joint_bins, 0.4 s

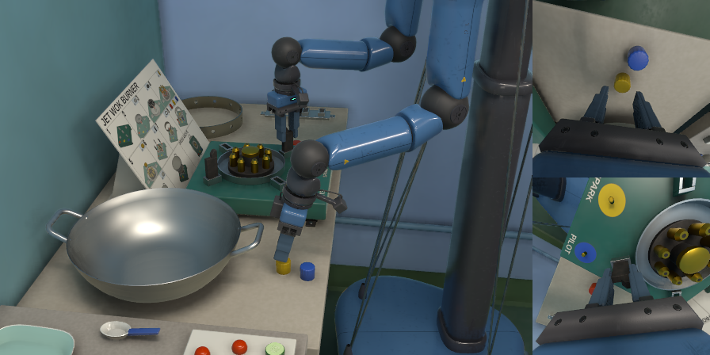R joints -23 -3 103 0 -101 77, 390 -85 124, 0 0 -100, 81 59 -1, 29. L joints 26 -8 96 8 -76 -35, 404 337 59, 24 -4 -97, 15 99 0, 45. Torso joints 785. Base. Camera 409 1467 866, 2 -87 -49, -100 -1 -2

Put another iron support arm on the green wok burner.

128 128 128 128 128 128 121 128 128 128 128 128 128 121 128 128 128 128
